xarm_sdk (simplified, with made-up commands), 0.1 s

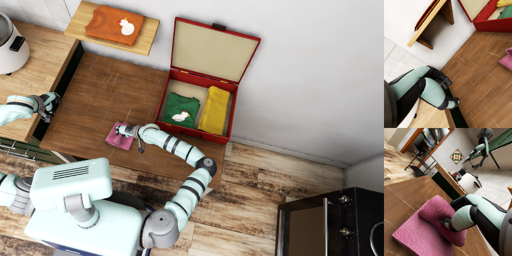R 461 81 849, 4 39 -92, 8 92 39, 2, tips 12 34 103, 21 48 105, 3 50 105. L 438 323 1043, 1 0 -100, -100 0 -1, 32, tips 13 -17 104, 18 -62 105, 3 -61 105. Base. Camera 75 -221 2036, 40 -2 -92, 23 -96 12
right.set_servo_cartesian([461.1, 81.2, 849.4, 157.0, 0.2, 174.8])
right.set_gripper_position(22)
right.move_thumb(12.4, 34.5, 102.8)
right.move_index(20.6, 48.1, 105.2)
right.move_middle(2.5, 50.3, 104.9)
left.set_servo_cartesian([438.4, 323.1, 1042.7, -179.7, 0.1, -89.8])
left.set_gripper_position(335)
left.move_thumb(12.9, -17.1, 104.5)
left.move_index(17.8, -61.5, 105.0)
left.move_middle(3.5, -61.4, 105.0)
base.move(0.0, 0.0, 0.0)

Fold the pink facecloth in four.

right.set_servo_cartesian([461.5, 78.2, 844.5, 156.1, 0.1, 174.8])
right.set_gripper_position(0)
right.move_thumb(16.4, 60.0, 89.2)
right.move_index(16.3, 29.5, 96.2)
right.move_middle(3.6, 40.1, 99.8)
left.set_servo_cartesian([438.2, 323.2, 1042.7, -179.7, 0.1, -89.8])
left.set_gripper_position(337)
left.move_thumb(13.1, -16.8, 104.5)
left.move_index(17.7, -61.6, 105.0)
base.move(-0.2, 0.1, 0.0)
